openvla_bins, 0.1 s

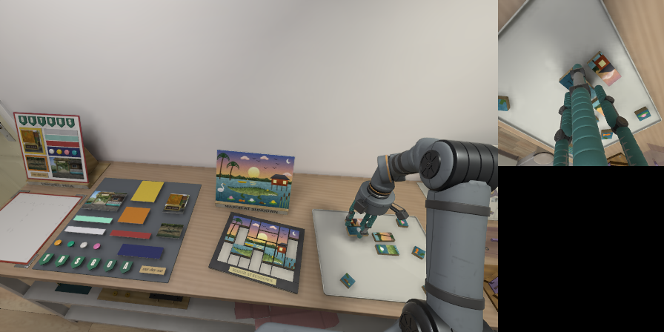R 399 225 825, 0 74 68, 0 -68 74, 49. Base. Camera 777, 0 -74 -67

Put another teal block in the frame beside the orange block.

109 127 123 128 120 121 91 128 128 128
